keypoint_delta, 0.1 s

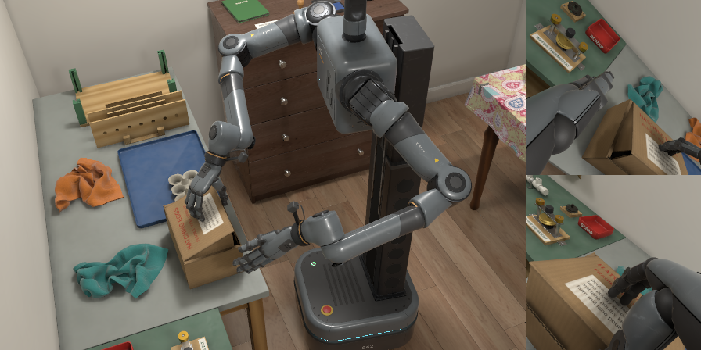R -229 1291 1250, 12 98 -18, -77 -3 -63, 72, tips 17 2 124, 27 89 125, 6 91 124, -16 86 121. L -94 1219 1088, -56 30 77, 58 -52 62, 28, tips 58 -103 74, 33 -142 96, 6 -153 102, -22 -143 99. Base. Camera 1456, -4 68 73, 100 6 0

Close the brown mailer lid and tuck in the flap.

R490502496522487509530509515t500501500i500500500m500498500r500500500 L500500500503497503497502497t500500500i500500500m500500500r500498497 B500500500
